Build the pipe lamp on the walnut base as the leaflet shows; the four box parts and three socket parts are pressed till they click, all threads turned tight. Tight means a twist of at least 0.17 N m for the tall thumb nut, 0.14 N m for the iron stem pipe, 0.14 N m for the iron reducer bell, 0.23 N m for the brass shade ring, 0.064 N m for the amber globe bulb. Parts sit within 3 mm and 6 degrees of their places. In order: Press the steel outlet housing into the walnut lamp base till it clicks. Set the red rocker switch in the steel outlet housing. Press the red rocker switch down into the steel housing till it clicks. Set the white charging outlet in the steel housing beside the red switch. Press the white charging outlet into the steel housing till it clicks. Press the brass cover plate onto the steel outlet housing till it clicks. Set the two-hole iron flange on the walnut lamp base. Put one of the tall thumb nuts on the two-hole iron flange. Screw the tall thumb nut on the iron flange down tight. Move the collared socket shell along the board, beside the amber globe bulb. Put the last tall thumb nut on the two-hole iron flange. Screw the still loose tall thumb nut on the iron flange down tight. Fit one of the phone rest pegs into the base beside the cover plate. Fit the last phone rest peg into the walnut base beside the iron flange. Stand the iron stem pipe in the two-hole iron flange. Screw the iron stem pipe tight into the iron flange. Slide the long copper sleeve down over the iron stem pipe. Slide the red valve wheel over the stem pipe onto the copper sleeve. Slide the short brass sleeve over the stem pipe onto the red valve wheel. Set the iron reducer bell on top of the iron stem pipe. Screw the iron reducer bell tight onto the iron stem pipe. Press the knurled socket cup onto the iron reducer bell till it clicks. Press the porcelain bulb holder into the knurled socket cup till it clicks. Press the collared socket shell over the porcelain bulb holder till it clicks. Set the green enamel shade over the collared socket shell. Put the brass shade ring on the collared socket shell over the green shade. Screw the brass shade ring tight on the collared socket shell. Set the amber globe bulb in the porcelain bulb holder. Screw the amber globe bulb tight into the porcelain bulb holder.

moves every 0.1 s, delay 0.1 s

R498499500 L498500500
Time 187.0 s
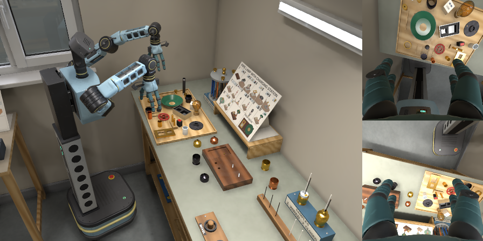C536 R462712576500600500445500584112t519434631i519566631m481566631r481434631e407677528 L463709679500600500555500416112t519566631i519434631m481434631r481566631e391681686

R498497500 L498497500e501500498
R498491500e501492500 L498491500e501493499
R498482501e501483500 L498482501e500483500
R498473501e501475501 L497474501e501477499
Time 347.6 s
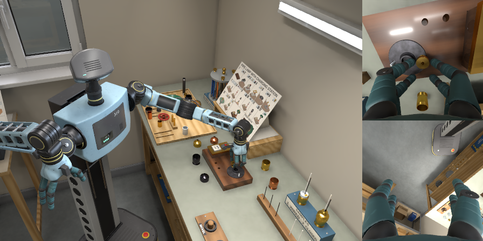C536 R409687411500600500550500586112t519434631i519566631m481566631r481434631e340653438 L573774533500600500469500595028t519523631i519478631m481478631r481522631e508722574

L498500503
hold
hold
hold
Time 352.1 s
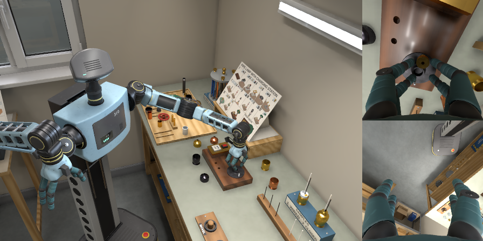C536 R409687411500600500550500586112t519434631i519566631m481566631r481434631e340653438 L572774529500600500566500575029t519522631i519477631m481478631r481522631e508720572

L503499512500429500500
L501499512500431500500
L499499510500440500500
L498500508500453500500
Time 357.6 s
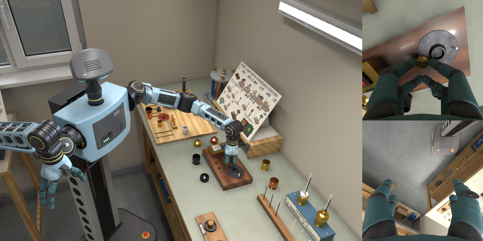C536 R409687411500600500550500586112t519434631i519566631m481566631r481434631e340653438 L564775533500600500489500401018t519517631i519483631m481495627r481505627e508717585

L499499504500518500500i502528486
Li502529486
Li502529485r500485492
Li502529485
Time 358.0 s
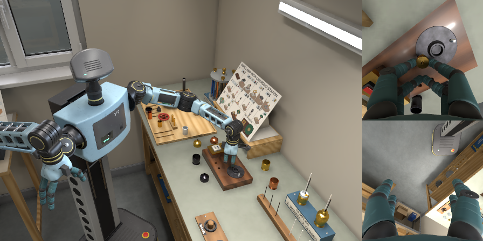C536 R409687411500600500550500586112t519434631i519566631m481566631r481434631e340653438 L564775533500600500474500403018t519517631i519483631m481495627r481505627e508717586

Li502529485
Li502529485
L499499501500502500500i502529486
L499499502500507500500i502529486
L499499503500510500500i502529486
Li502529486r500486492
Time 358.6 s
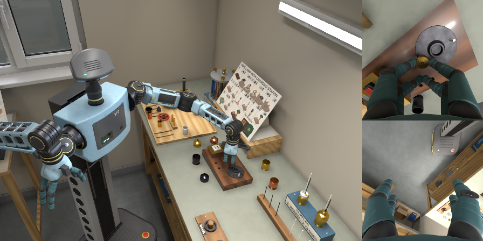C536 R409687411500600500550500586112t519434631i519566631m481566631r481434631e340653438 L564775533500600500469500405018t519517631i519483631m481495627r481505627e508716586

L499499502500505499500i502529486
Li502529486
Li503529486
Li503529486
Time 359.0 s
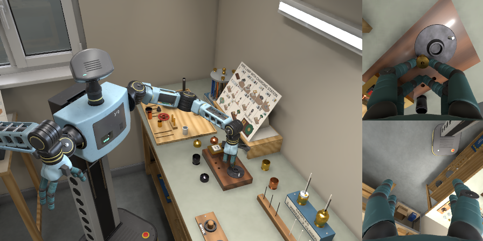C536 R409687411500600500550500586112t519434631i519566631m481566631r481434631e340653438 L564775534501600500465500406018t519517631i519483631m481495627r481506627e508716586

Lt499484494i502525488m500512493r500487493
Lt500493498i501511496m500505497r500495497
Lt500501500i500499500m500499500r500501500
Lt500503500i500497500m500497500r500503500
Lt500504500i500495500m500496500r500504500
Lt500509500i500491500m500487502r500513502
Li500494500m500485503r500515503
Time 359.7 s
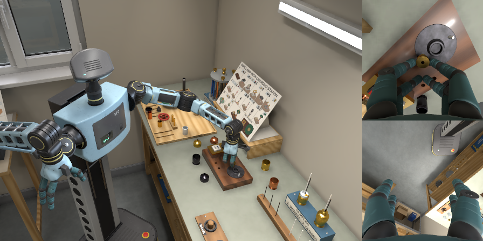C536 R409687411500600500550500586112t519434631i519566631m481566631r481434631e340653438 L564775534501600500465500406026t519521631i519479631m481491627r481509627e508716586

Lt499504500m500486503r500514503
Lm500491502r500509502
Lt500499500m500495501r500505501
Lt500499500m500497501
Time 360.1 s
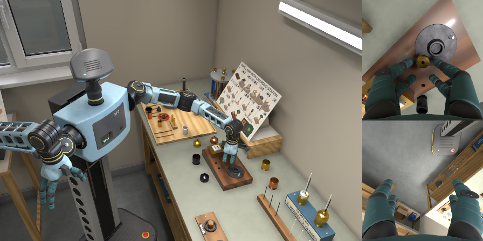C536 R409687411500600500550500586112t519434631i519566631m481566631r481434631e340653438 L564775534501600500465500406037t518527631i519474631m481476631r481524631e508716586

hold
Lr500501500
hold
L499498500
L499493500
L499486501
L499478501
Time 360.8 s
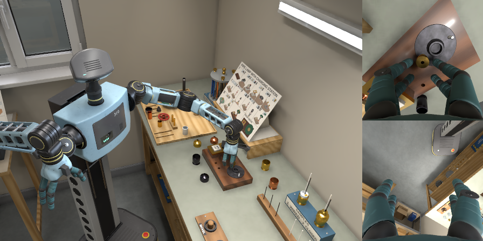C536 R409687411500600500550500586112t519434631i519566631m481566631r481434631e340653438 L564774534501600500465500406036t518526631i519474631m481474631r481525631e508716586

L499472501
L499470500
L499473500
L499481501
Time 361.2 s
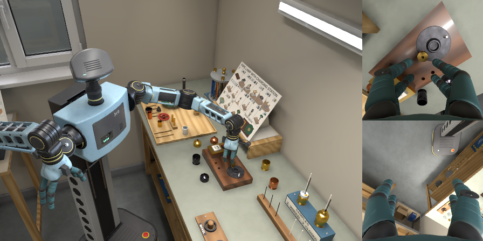C536 R409687411500600500550500586112t519434631i519566631m481566631r481434631e340653438 L564766534501600500465500406036t518526631i519474631m481474631r481526631e508714587

hold
L499496501
hold
hold
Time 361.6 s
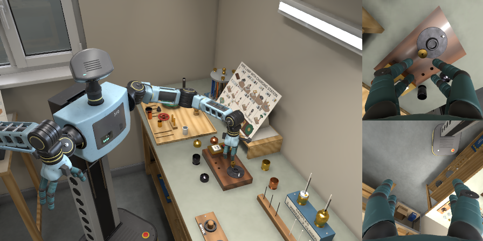C536 R409687411500600500550500586112t519434631i519566631m481566631r481434631e340653438 L564762534501600500465500406036t518526631i519474631m481474631r481526631e509712587

hold
B498502500
B491508500
B479517500
B467527500
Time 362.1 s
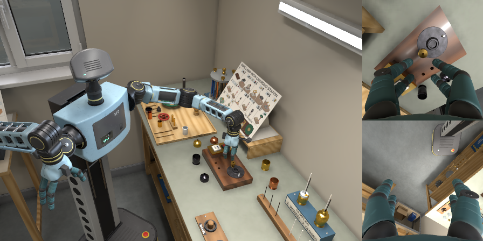C536 R409687411500600501550500586112t519434631i519566631m481566631r481434631e340653440 L564762535501600500465501406036t518526631i519474631m481474631r481526631e508712589

L497498507499500500500 B459534501
B455537501
B456536501
L501501498 B461532500
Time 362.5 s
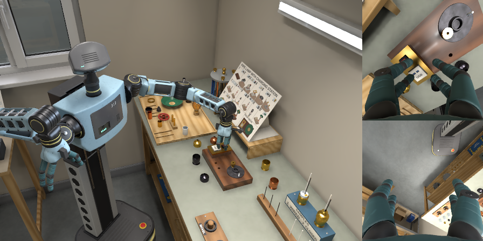C536 R400686436500600500550500586112t519434631i519566631m481566631r481434631e330653465 L555761559501600500465500406036t518526631i519474631m481474631r481526631e499712614

B471524500
B483514500
hold
hold
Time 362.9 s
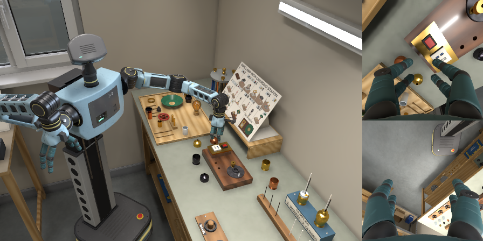C536 R395686449500600500550500586112t519434631i519566631m481566631r481434631e327653475 L550761572501600499465500406036t518526631i519474631m481474631r481526631e495712624

hold
hold
hold
hold
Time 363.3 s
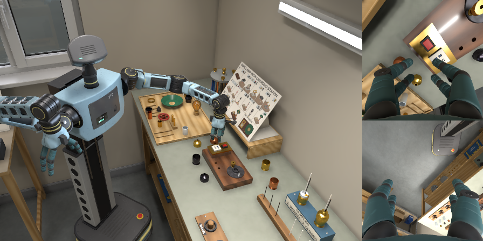C536 R396687446500600501550500586112t519434631i519566631m481566631r481434631e327652474 L551762570500600500465500406036t518526631i519474631m481474631r481526631e495712623

hold
hold
hold
L497499508t500501500i500499500m500498500r500502500
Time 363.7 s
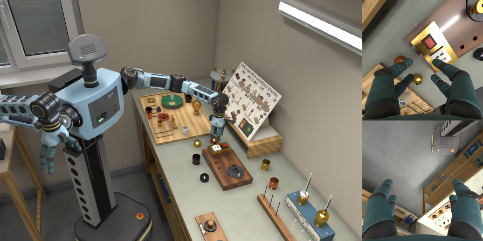C536 R396687448500600500550500586112t519434631i519566631m481566631r481434631e327653474 L551761571500600500465500406036t518526631i519474631m481474631r481526631e495712624

L494498518
L490496532
L487496543500501500500
L484495555
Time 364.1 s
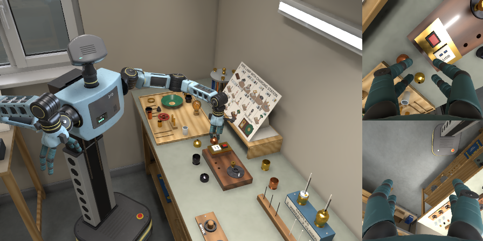C536 R396687447500600500550500586112t519434631i519566631m481566631r481434631e327653474 L549761577501600500465500406038t518527631i519473631m481473631r481527631e493711632

L482494565500502501500
L479493573
L477492578500502501500
L476491581500502501500
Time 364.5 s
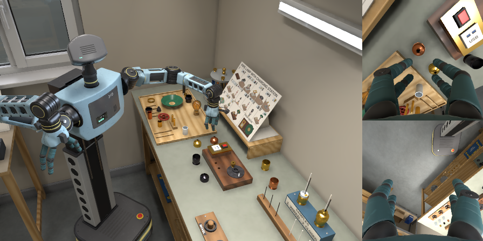C536 R396687447500600500550500586112t519434631i519566631m481566631r481434631e327653474 L543759598501600500463500407038t518527631i519473631m481473631r481527631e483705651

L476491582
L476491582500502501500
L476492582500502500500
L476493582500502500500
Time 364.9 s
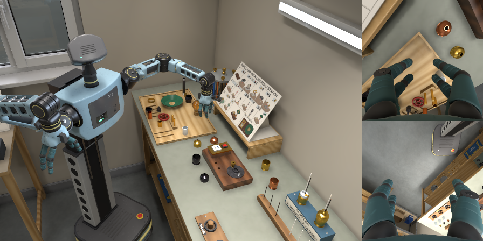C536 R396687448500600500550500586112t519434631i519566631m481566631r481434631e327653474 L536757621501600500461500408038t518527631i519473631m481473631r481527631e472696663

L476494582501502500500
L476496582501502501500e462471513
L476498582501502501500e465479510
L476499582500502501500
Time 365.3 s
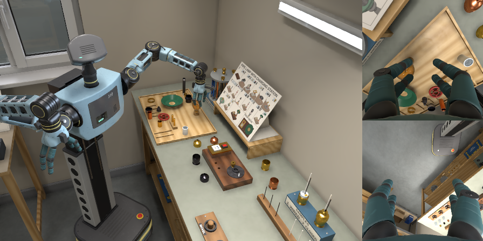C536 R396687447500600500550500586112t519434631i519566631m481566631r481434631e327652474 L528755652500600500459500409038t518527631i519473631m481473631r481527631e454681671

L476502581501502500500
L478508575501502500500
L480516568501502500500
L483523558
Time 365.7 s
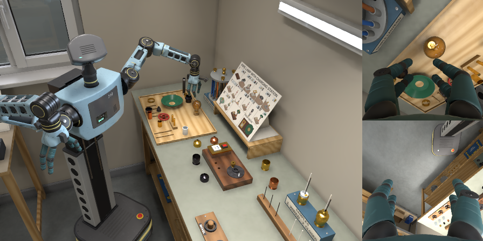C536 R396687448500600500550500586112t519434631i519566631m481566631r481434631e327652474 L520757678500600499457500410038t518527631i519473631m481473631r481527631e448678672

L486527549501501500500
L488526539
L491523531501501500500
L493518522
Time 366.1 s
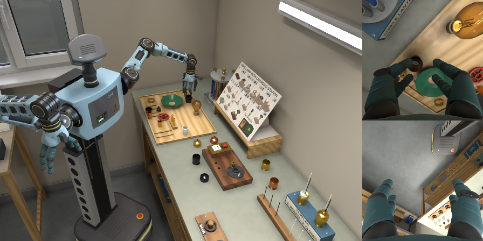C536 R396687448500600500550500586112t519434631i519566631m481566631r481434631e327652474 L516765694500600499456499410038t518527631i519473631m481473631r481527631e449681673

L494514516
L497509508
L498504504
hold
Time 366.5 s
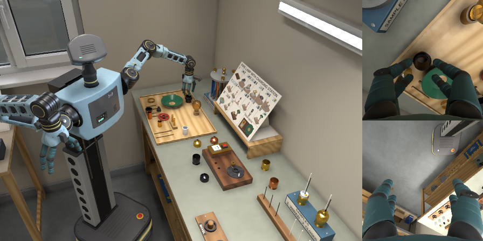C536 R396687448500600500550500586112t519434631i519566631m481566631r481434631e327652474 L514770700500600500455500411038t518527631i519473631m481473631r481527631e450683673

hold
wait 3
L500499498
hold
hold
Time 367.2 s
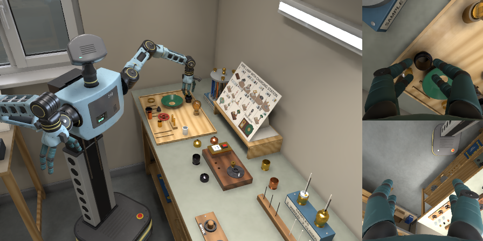C536 R396687448500600500550500586112t519434631i519566631m481566631r481434631e327652474 L514770700500600500455500411038t518527631i519473631m481473631r481527631e450683673

L499500499
hold
hold
hold
L499507499
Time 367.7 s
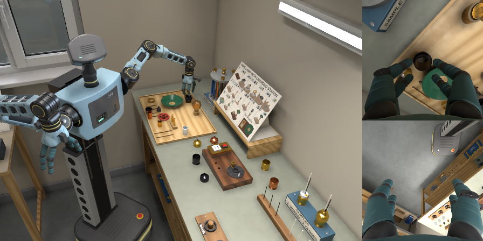C536 R396687448500600500550500586112t519434631i519566631m481566631r481434631e327652474 L514771699500600500455500411038t518527631i519473631m481473631r481527631e450683673

L499516499
L499522500
L499523500
L499517500
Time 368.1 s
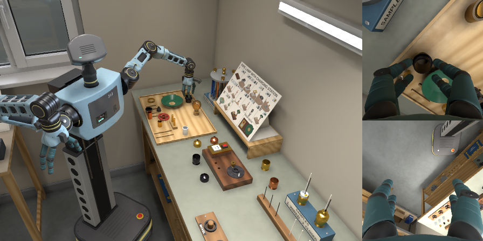C536 R396687448500600500550500586112t519434631i519566631m481566631r481434631e327652474 L514775699500600500455500411038t518527631i519473631m481473631r481527631e452685672

L499510499
L499504499
hold
hold
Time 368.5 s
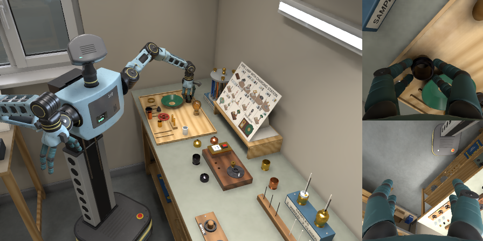C536 R396687448500600500550500586112t519434631i519566631m481566631r481434631e327652474 L514779699500600500455500411038t518527631i519473631m481473631r481527631e454686672

hold
Lt500494500i500507500m500506500r500494500
Lt500488500i500512500m500512500r500488500
hold
Lt500495499i500508498m500507498r500493499
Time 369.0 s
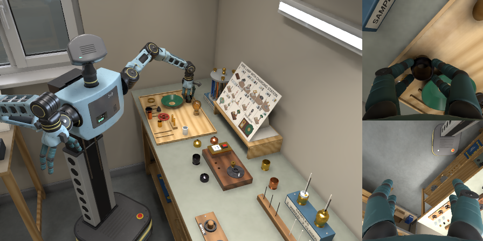C536 R396687448500600500550500586112t519434631i519566631m481566631r481434631e327652474 L514779699500600500455500411028t518522631i519478632m481477631r481523631e454686672

Lt500493497i500514495m500513495r500489496
Lt500490495i500519492m500518492r500484493
Lt500489495i500518492m500517493
Li500518492m500518493r500483493
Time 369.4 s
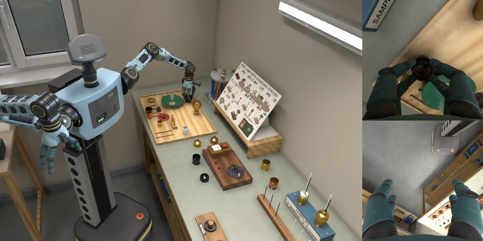C536 R396687448500600500550500586112t519434631i519566631m481566631r481434631e327652474 L514779699500600500455500411023t519520631i519480632m481480631r481520631e454686672

L499497500i500519492r500482493
L499491500t500488496
L499484498i500520492m500519492r500481493
L497476491
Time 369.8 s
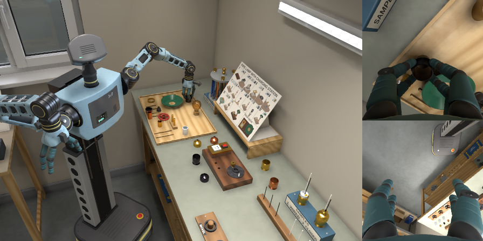C536 R396687448500600500550500586112t519434631i519566631m481566631r481434631e327652474 L514777699500600500455500411023t519520630i519480631m481480631r481520631e453685672

L494470482t499487495i500521491m500520492r500480492e479483503
L488469467e473478503
L484471453t499486495i500523490m500522491r500478491e470477502
L480477441t499485494i500524489m500523490r500477490
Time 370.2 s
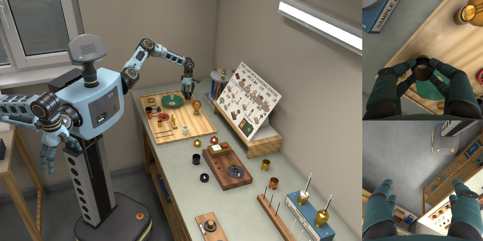C536 R396687448500600500550500586112t519434631i519566631m481566631r481434631e327652474 L511768691500600500455500411023t520520630i519480631m481480631r481520631e445679673

L478485434
L478495434
L480504438
L484515451
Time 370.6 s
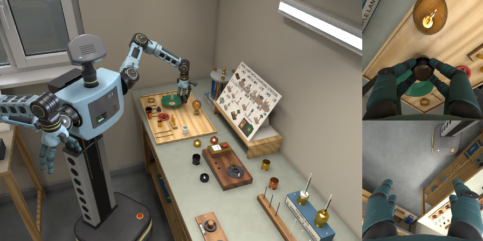C536 R395687448500600500550500586112t519434631i519566631m481566631r481434631e327652474 L505765672501600501455501411023t520520630i519480631m481480631r481520631e439673672

L488523464
L493528479
L496529490
L498525496
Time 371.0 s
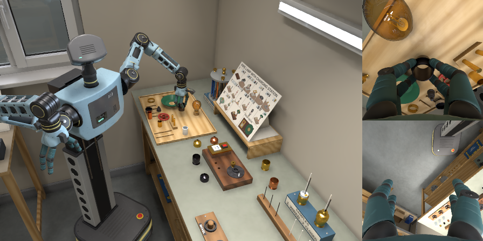C536 R396687448500600500550500586112t519434631i519566631m481566631r481434631e327652474 L502773660500600500455500411023t520520630i519480631m481480631r481520631e442672672

L499519499
L500511500
L499505500
hold
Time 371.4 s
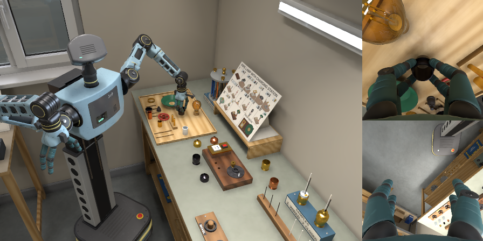C536 R396687448500600500550500586112t519434631i519566631m481566631r481434631e327652474 L502778660500600500455500411023t520520630i519480631m481480631r481520631e444674672

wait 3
L500500500
L500501500
L500502500
L499502500
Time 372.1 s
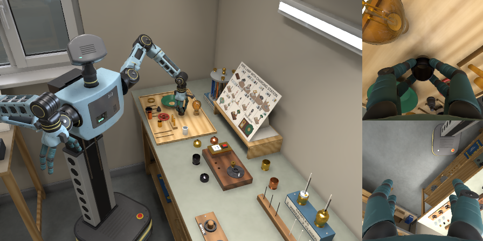C536 R396687448500600500550500586112t519434631i519566631m481566631r481434631e327652474 L502779660500600500455500411023t520520630i519480631m481481631r481520631e445674672

L499502500
L499502500
L499503500
hold
